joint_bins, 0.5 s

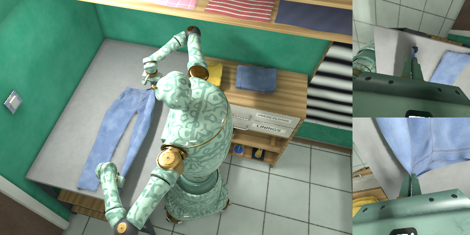R joints 110 77 -118 128 -125 91 -65, 360 -341 94, -3 0 -100, 100 -1 -3, 5. L joints 89 79 -93 133 111 -99 -4, 343 322 106, -3 0 -100, 100 0 -3, 4. Torso joints 298. Base. Camera -102 700 1501, 16 -51 -84, -96 -27 -2

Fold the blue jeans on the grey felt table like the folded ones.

135 115 138 108 140 137 115 0 141 112 137 104 152 111 126 0 128 128 128 128
